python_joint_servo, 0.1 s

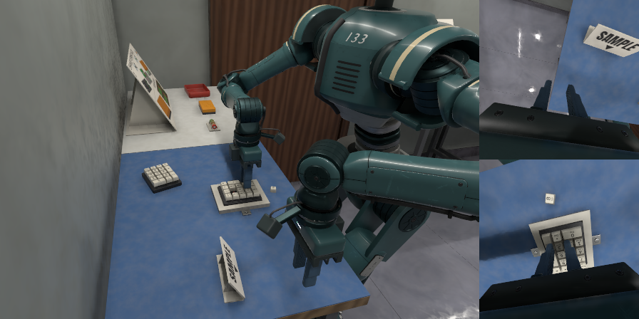R joints 54 22 -80 115 -122 99 86, 322 -30 46, 0 0 -100, -1 100 0, 21. L joints 56 84 -70 128 -101 81 44, 323 343 107, 0 0 -100, 1 -100 0, 30. Torso joints 411. Base. Camera 536 677 540, -23 -84 -50, -97 25 3
right.servo_j([0.939, 0.385, -1.389, 2.005, -2.130, 1.733, 1.509])
right.gripper.move(0.021)
left.servo_j([0.983, 1.467, -1.220, 2.231, -1.761, 1.417, 0.776])
left.gripper.move(0.030)
torso.move(0.411)
base.move(0.000, 0.000, 0.000)

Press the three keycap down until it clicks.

right.servo_j([0.943, 0.384, -1.384, 2.010, -2.123, 1.740, 1.512])
right.gripper.move(0.032)
